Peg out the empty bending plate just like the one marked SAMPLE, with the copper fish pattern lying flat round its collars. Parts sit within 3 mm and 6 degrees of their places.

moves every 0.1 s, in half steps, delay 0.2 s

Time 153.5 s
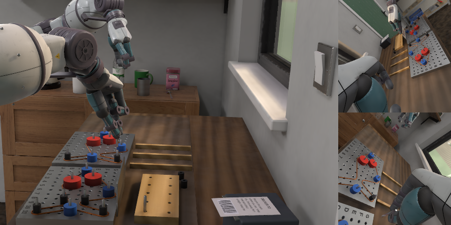C515 R467580511531595500529491595000t521547653i525568656m509556578e373543400 L462561629521598503464505593023t524472633i525412636m509446593e371545729

R437528575502494501500 L500502500
R443534570502494501500
R455538556
R467542540502496501500e523510509
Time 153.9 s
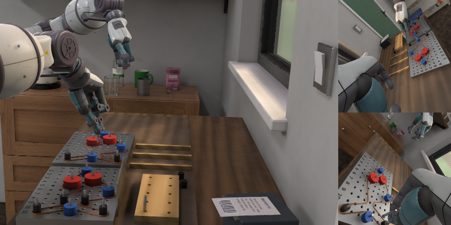C515 R453584528531595501525491596000t521547653i525568656m509556578e378541402 L461562629521598503464505593023t524472633i525412636m509446593e371545729

R481538523
R490532510
R496518502
hold
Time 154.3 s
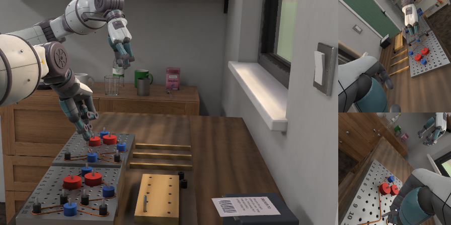C515 R446592537531595502522491597000t522547653i525568656m509556578e384541405 L462562629520598503464505593023t524472633i525412636m509446593e371545729

hold
R502504501
R503510502
R503512502
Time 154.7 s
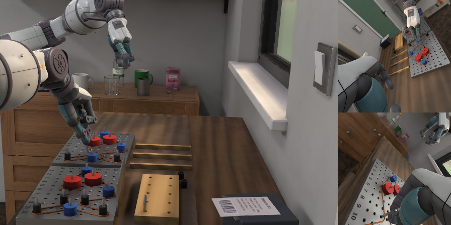C515 R445595538531595502522491597000t522547653i525568656m509556578e384542405 L462561629521598503464505593023t524472633i525412636m509446593e371545729

R502514501
R500518497
R499520494t502506499i501494498
R501514496t500502499i500498499
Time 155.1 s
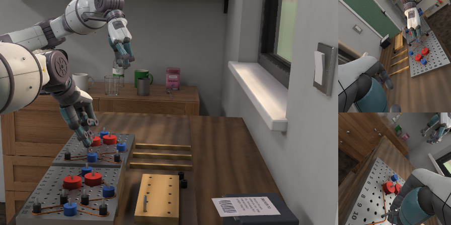C515 R446597538531595502522491597000t522547653i525568656m509556578e384543405 L462562629521598503464505593023t524472633i525412636m509446593e371545729

R500508497t500500499i500501500
R500504500t500499500
Rt500499500i500501500
Rt500499500
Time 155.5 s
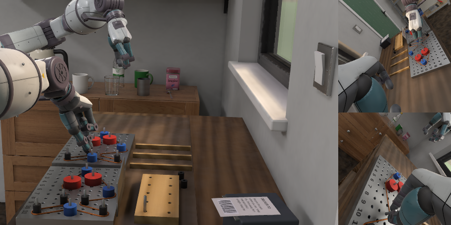C515 R446600537531595502522490597000t522546653i525569656m509556578e384544404 L462561629521598503464505593023t524472633i525412636m509446593e371545729

Rt500497500i499503500
Rt500494500i499507500m500499504
Rt500493500i499508500m500498509
Rt500496500i499505500m500499506
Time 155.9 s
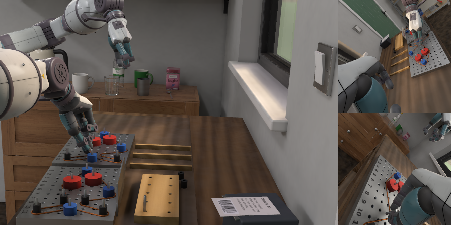C515 R446600537531595502522490597000t521544653i525571656m509556578e384544405 L462561629521598503464505593023t524472633i525412636m509446593e371545729

Rm500497506
Rm500499505
R500496500m500499504
R500484500m500500503
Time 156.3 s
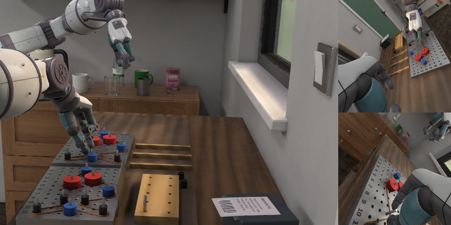C515 R446600537531595502522490597007t521538653i523578655m509554586e384544405 L462561629521598503464505593023t524472633i525412636m509446593e371545729

R500468500m500501502
R502448494m500501502e491490496
R507430483
R518424464m500501501
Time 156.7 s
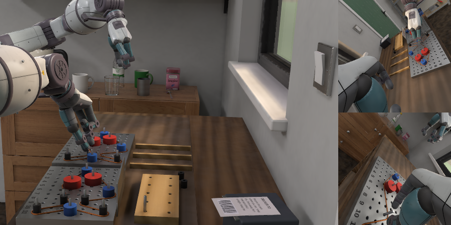C515 R446597537531595502522490597006t521538653i523578656m509553591e384542405 L462562629521598503464505593023t524472633i525412636m509446593e371545729

R531424446
R540436430
R544448421
R546462415e464514484
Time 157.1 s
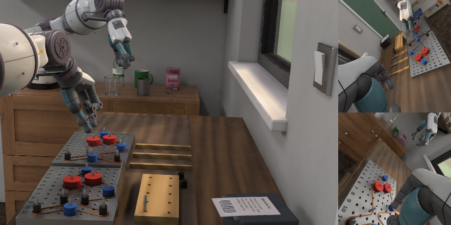C515 R449582530531595502522490597007t521538653i523578656m509554592e378540402 L462561629521598503464505593023t524472633i525412636m509446593e371545729

R548472412e469520485
R549480410
R552488410
R552494410
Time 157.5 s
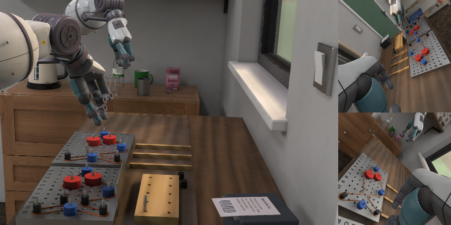C515 R459573513531595503522490597007t521538653i523578656m509554592e370542399 L462561629521598503464505593023t524472633i525412636m509446593e371545729

R551500408
R551508408
R551514408
R551522411e500516497
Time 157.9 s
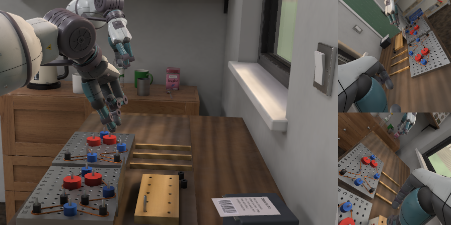C515 R470571493531595503522490597007t521538653i523578656m509554592e365545397 L462562629521598503464505593023t524472633i525412636m509446593e371545729

R550532413498502499500
R548544416
R543552423
R535564437
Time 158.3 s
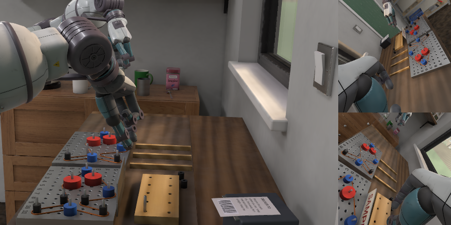C515 R481576474531595503522490597007t521538653i523578656m509554592e364548396 L462561629521598503464505593023t524472633i525412636m509446593e371545729

R528574451
R516572470
R506562485t500502500i501496500
R501546496t500506500i501493500
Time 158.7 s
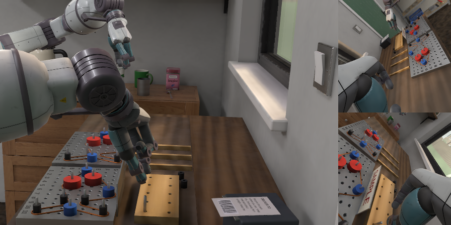C515 R489589460531595502523490597007t521538653i523578656m509554592e365550396 L462561629521598503464505593023t524472633i525412636m509446593e371545729

R500532500i501492500
R499516502t500505500i501492500
Rt500505500i501493500
Rt500505500
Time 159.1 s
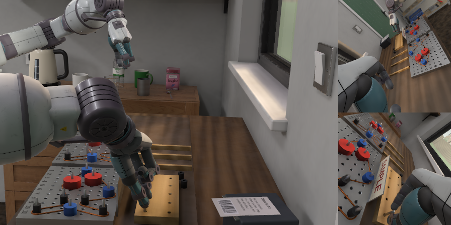C515 R490599458531595502523491597000t521543653i524572656m509554592e364552396 L462561629521598503464505593023t524472633i525412636m509446593e371545729

Rt500502499i500495499
Rt501506498i501492498m500500498
R502496501t501507497i501490497m500499496
R502492501
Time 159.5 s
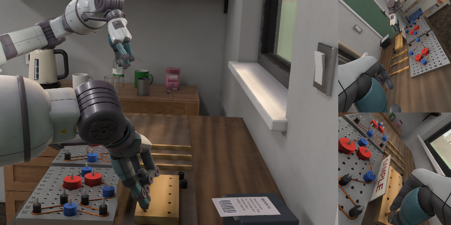C515 R489600458532595502523491597000t521545654i525568656m509554592e364552396 L462561629521598503464505593023t524472633i525412636m509446593e371545729

R500488500t501509497m500500496
R498484499t501509498m500500496
R500474500m500500496
R499464504m500500496e503498500
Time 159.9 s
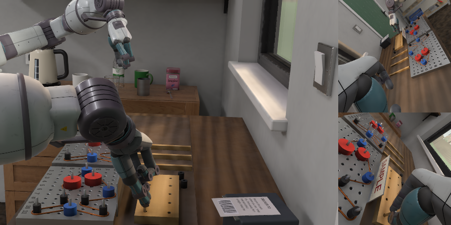C515 R490599458532595502523491597000t521545653i525566655m509553588e364552396 L462562629521598503464505593023t524472633i525412636m509446593e371545729

R493450520e503496500
R483440537m500500496e502492501
R473442562
R465456580
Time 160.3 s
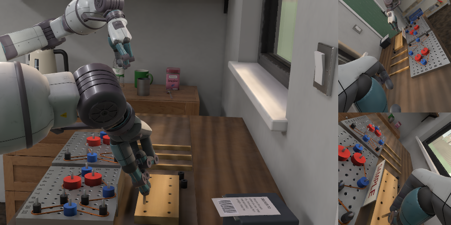C515 R489591460532595502523491597000t521545653i525566656m509554583e364551396 L462562629520598503464505593023t524472633i525412636m509446593e371545729

R462468591t502506498i501494498m500502499
R463480594t502505498m500502501
R461488595t502506498m500501502
R460494597t502507498i501493498e518496506
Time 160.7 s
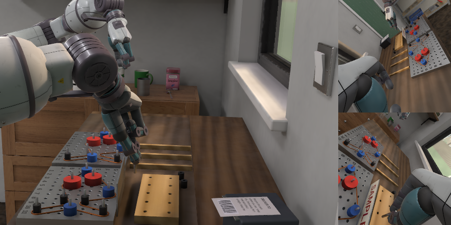C515 R482581475532595501523491597000t521545653i525566656m509554580e365548397 L462561629520598503464505593023t524472633i525412636m509446593e371545729

R460500597t502508498i501492498m499500500
R461506595t502506499i501494499
R460508594i501493498m500500501
R459512596t501507498m501500500
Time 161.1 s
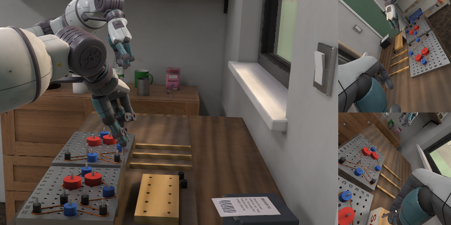C515 R474580496531595501523491597000t521545653i525567656m509555582e369546398 L462561629520598503464505593023t524472633i525412636m509446593e371545729

R460518594
R463522594t502509497i501493498m500500499e545490520
R463528589m500500498
R466534582
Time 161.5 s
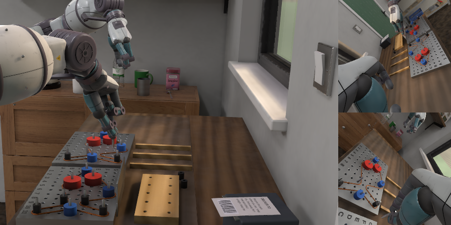C515 R465582516531595501523491597000t521544654i525565655m509555582e376542401 L462561629520598503464505593023t524472633i525412636m509446593e371545729

R474536565t502509498m500501498
R480538549
R487534528
R495528511t502508498i501494498
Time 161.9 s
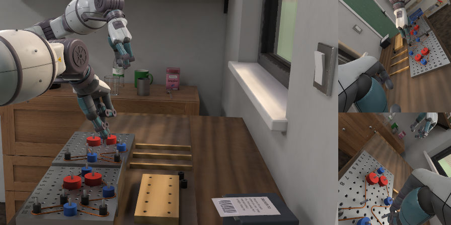C515 R458589533531595501523491597000t521544653i525565655m509555580e386540406 L462562629520598503464505593023t524472633i525412636m509446593e371545729

R498516503
Rt502509497m500499501
hold
hold
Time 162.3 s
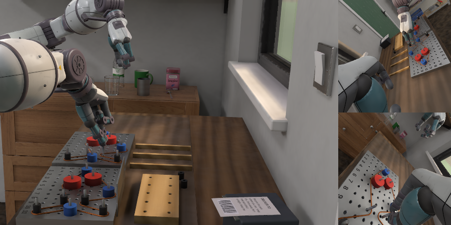C515 R456595537531595502523491597000t521544654i525565655m509556579e388540407 L462561629521598503464505593023t524472633i525412636m509446593e371545729

R502500501
R502502504
R502504504
R500506503
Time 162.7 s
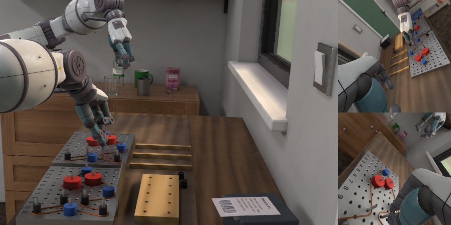C515 R456595537531595502522490597000t521543653i525564655m509555580e388540407 L462561629521598503464505593023t524472633i525412636m509446593e371545729

R500508500
R500510500e501510498
R500516500e503514500
R501522498t502508498i500497499
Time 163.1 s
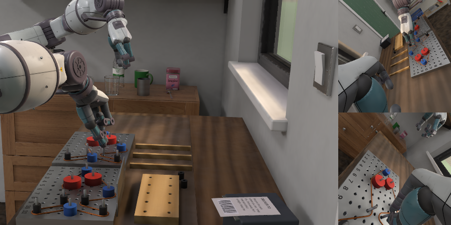C515 R457596538531595502522490597000t521543653i525564655m509555580e389540408 L462561629521598503464505593023t524472633i525412636m509446593e371545729

R501516498t501503500i500499500
R500508500t500499500i500501500
hold
Rt500499499i500501500
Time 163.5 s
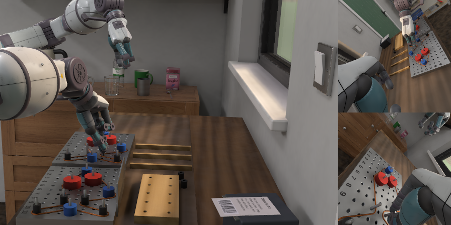C515 R457600538531595502522490597000t521543654i525564655m509555580e390543408 L462562629521598503464505593023t524472633i525412636m509446593e371545729

Ri499503501
Rt500498500i499505502
Rt501495500i498514502m500499504
Rt500492500i498515500m500500507
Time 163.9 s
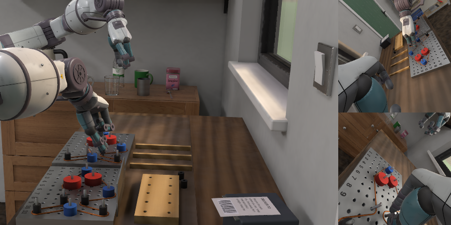C515 R457600538531595502522490597000t521540653i525564655m509555580e390543408 L462562629521598503464505593023t524472633i525412636m509446593e371545729

Rt500495500i498512500m500499509
Rt500499500i499507499m500500507
Rt500502500i500500499m500500503
Rt500503500m500500503
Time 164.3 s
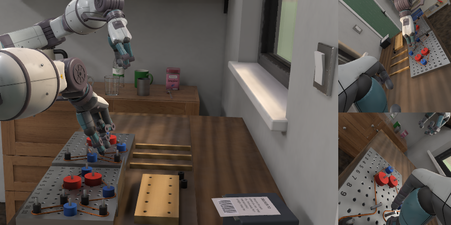C515 R457600538531595502522490597012t521534653i523577656m509554587e390543408 L462561629521598503464505593023t524472633i525412636m509446593e371545729

R500492500t500499500i500501499
R500480500t500496500i499505500
R510468493500498500500t500497500i499505500m500500501
R527460480i500503500
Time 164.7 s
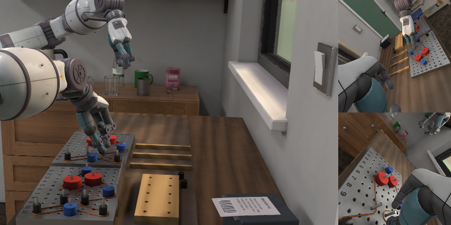C515 R457599538531595502522490597010t521536653i523578655m509554592e390542408 L462562629521598503464505593023t524472633i525412636m509446593e371545729

R550464464500496503500
R571476452499494504500e503504502
R582488443498494506500e511510505
R585496443498494506500e515514506
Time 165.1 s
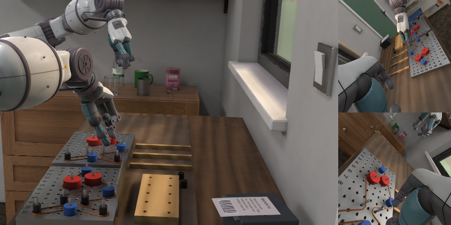C515 R462592534531595503521490597015t521533653i523583655m509554593e388540407 L461561629521598503464505593023t524472633i525412636m509446593e371545729

R585498443499492504500
R583506442497492505500
R583508442498494503500
R585512443498494503500
